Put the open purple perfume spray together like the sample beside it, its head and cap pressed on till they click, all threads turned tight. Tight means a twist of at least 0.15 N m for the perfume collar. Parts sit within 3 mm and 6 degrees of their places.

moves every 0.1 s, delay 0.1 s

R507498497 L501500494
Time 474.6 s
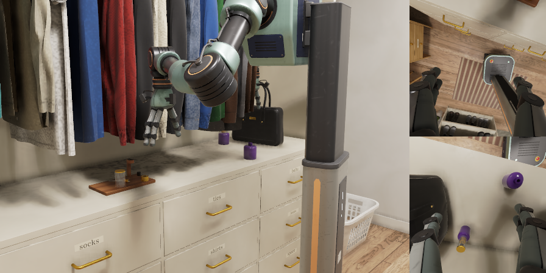C511 R557565762500600498452498412126t500425646i512574647m488574647e626490718 L470561558502600501550498587126t500575645i512426647m488426647e509514486

hold
L500502495501500501500
L503504498503500500500
L505507500505501498500
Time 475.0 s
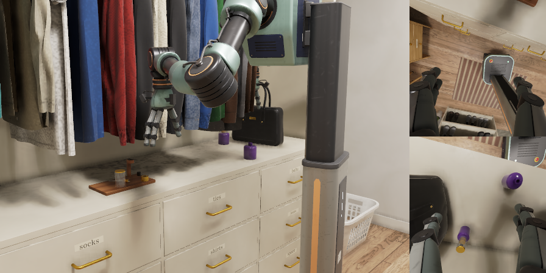C511 R558565763501600498452498412126t500425646i512574647m488574647e625490718 L470562559502600502550497587126t500575645i512426647m488426647e509515486

L506510503507501496500
L508512506509502496500
L510514510511501495500
L512515512513501495500
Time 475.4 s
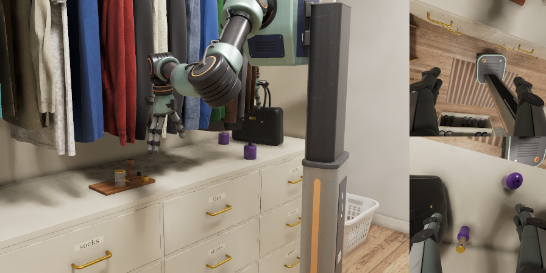C511 R558565763501600498452498412126t500425646i512574647m488574647e625490718 L473567564509599514551484584126t500575645i512426647m488426647e512515485

L512516514515500494500
L512517515516499494500
L512516515517497494500
L511516516519495495500
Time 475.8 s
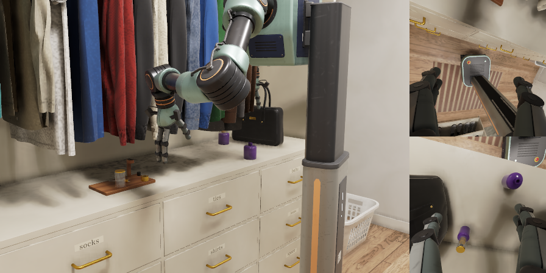C511 R558565763501600498452498412126t500425646i512574647m488574647e625490718 L478573572517592535548461579126t500575645i512426647m488426647e517516485

L509515515520493496500
L506515513519490496500
L502515509518487497500
L498515505517485498500
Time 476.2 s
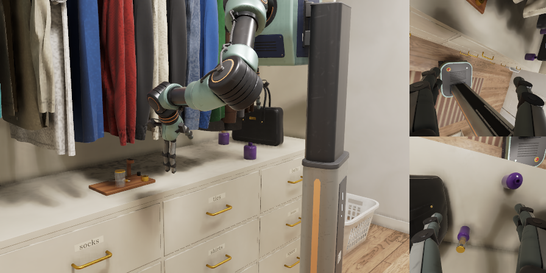C511 R558565763501600498452498412126t500425646i512574647m488574647e625490718 L480579580515578561535438570126t500575645i512426647m488426647e525516483

L494516500516482500500
L491518493513480501500
L488521484510478502500
L485522476507477503500
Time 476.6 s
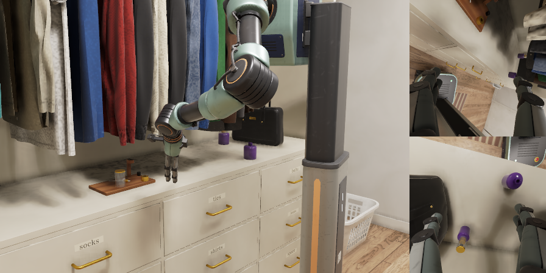C511 R558565763501600498452498412126t500425646i512574647m488574647e625490718 L476586579496565576517425565126t500575645i512426647m488426647e533515481

L484525467504475504500
L486527458501474504500
R507499498 L488529449498474504500
L491531441494474504500
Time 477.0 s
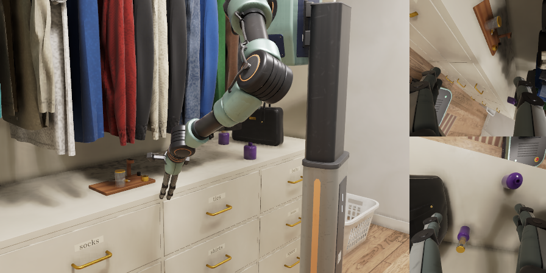C511 R558565763501600498452499412126t500425646i512574647m488574647e625491718 L469597563465563570497425566126t500575645i512426647m488426647e540512480

L496530435491475504500
L502530429489477504500
L507529424488478503500
L510526425487480503500
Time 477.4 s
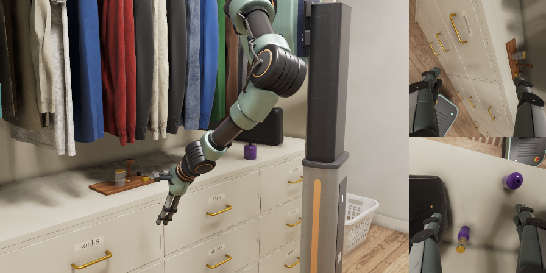C511 R558566763501600498452498412126t500425646i512574647m488574647e625491718 L468608537443569544477435572126t500575645i512426647m488426647e547509479

L513522428487482503500
L516519433487484502500
L518515440487486501500
L517511447488488501500
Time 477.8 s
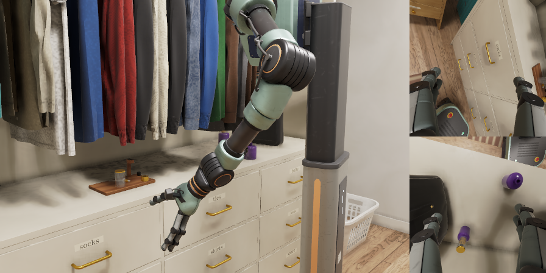C511 R558565763501600498452499412126t500425646i512574647m488574647e625491718 L473615511434573517461447576126t500575645i512426647m488426647e551506478

L516508455490490500500
L514506464492492500500
L510505475494495500500
L506503484496497501500
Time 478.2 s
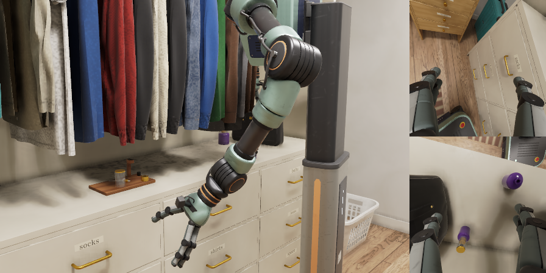C511 R558565763501600498452499412126t500425646i512574647m488574647e625491718 L478617497433574500452457576126t500575645i512426647m488426647e553504478

L504502492
hold
hold
hold
hold
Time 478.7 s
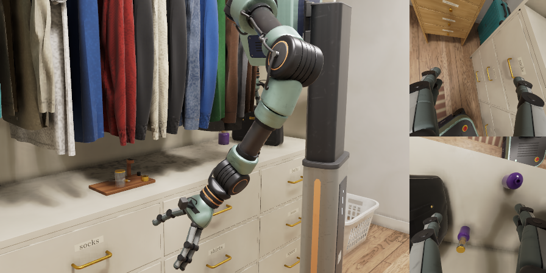C511 R558566763501600498452499412126t500425646i512574647m488574647e625491718 L478617495433574498452458577126t500575645i512426647m488426647e554504478

hold
L502503496
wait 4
R506500497502501501500
R504502498502502502500
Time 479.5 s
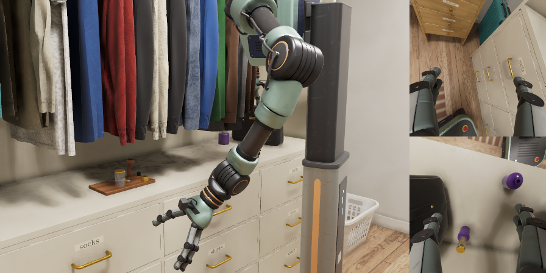C511 R558566763500600499451499413126t500425646i512574647m488574647e625491718 L478617495433574498452458577126t500575645i512426647m488426647e554505478

R503506498503503503500
R501510498503505505500
R500513498504507506500
R498514498504508508500
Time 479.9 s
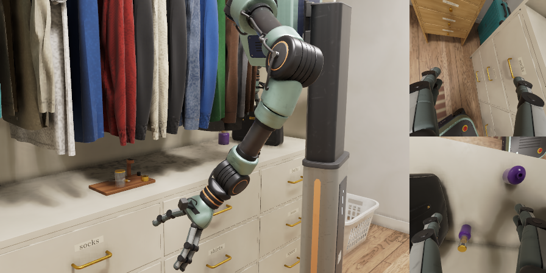C511 R556570764494600502445499416126t500425646i512574647m488574647e626492717 L478617495433574498452458577126t500575645i512426647m488426647e554505478

R497516498504509509500
R496518498505511511500
R495520497505513513500
R495518496504513514500
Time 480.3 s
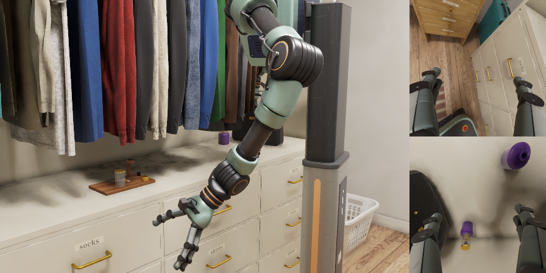C511 R551578763481598510434494425126t500425646i512574647m488574647e629494715 L478617495433574498452458577126t500575645i512426647m488426647e554505478

R495518495504514515500
R495517494503514516500
R496515493502515517500
R498512492501515518500
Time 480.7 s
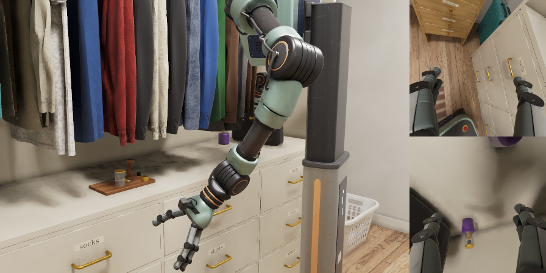C511 R547585762462591518423480440126t500425646i512574647m488574647e632496711 L478617495433574498452458577126t500575645i512426647m488426647e554505478

R499511490500515519500
R501508489499514520500
R502504487499514521500
R504501486498514521500
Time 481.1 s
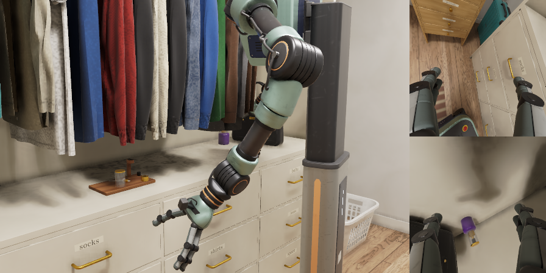C511 R545589758443578526421456457126t500425646i512574647m488574647e637498707 L478617495433574498452458577126t500575645i512426647m488426647e554505478

R505497485496513520500
R506495484495511519500
R507492484495511519500
R509491484496510518500
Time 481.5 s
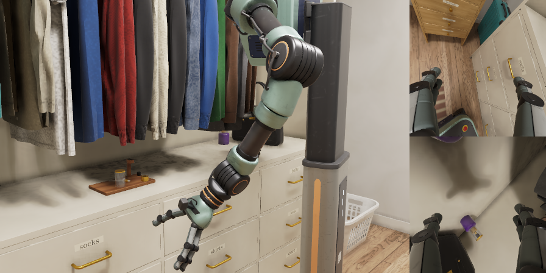C511 R546588753428562532430433474126t500425646i512574647m488574647e642499703 L478617495433574498452458577126t500575645i512426647m488426647e554505478

R510490485496509517500
R510490486496508516500
R509489487496506514500
R509490488496505512500
